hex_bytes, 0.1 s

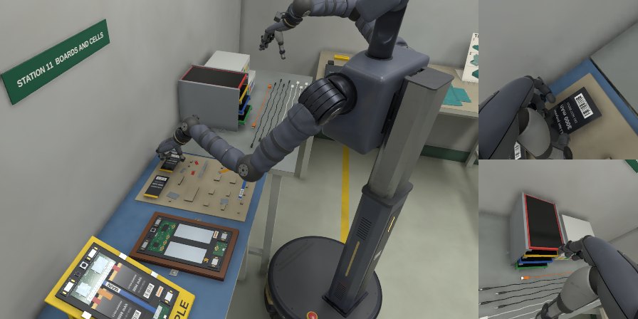R 156 529 1401, 0 100 0, -67 0 74, 96, tips 15 -12 123, 21 106 124, 4 106 125, -13 107 122, -28 104 102. L -242 933 1192, 3 100 0, 97 -3 -22, 35, tips 15 -12 111, 15 -81 112, 6 -44 74, -10 -40 66, -21 -39 59. Base. Camera 957, 3 61 79, 100 -5 0

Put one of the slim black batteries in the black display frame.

8008008008008008000008008008008008008008008008008008008008008008008077F9836800800800A3E800800800800800800800800800800800800800800800800800800
